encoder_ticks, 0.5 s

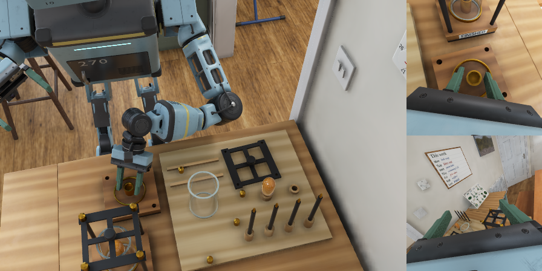R joints 91 36 -18 127 -120 71 37, 516 -144 449, 75 66 -7, 63 -75 -20, 110. L joints 79 21 -61 113 -148 88 45, 530 19 54, 54 -27 -80, -44 -90 0, 46. Torso joints 398. Base. Camera 1162 147 1134, -59 9 -81, 17 99 -1
3082,2460,1845,3498,679,2854,2466,110,2946,2291,1354,3338,370,3044,2558,46,398,0,0,2048

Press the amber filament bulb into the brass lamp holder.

3082,2460,1844,3498,679,2854,2466,110,2986,2296,1392,3362,421,3097,2557,46,398,0,0,2048
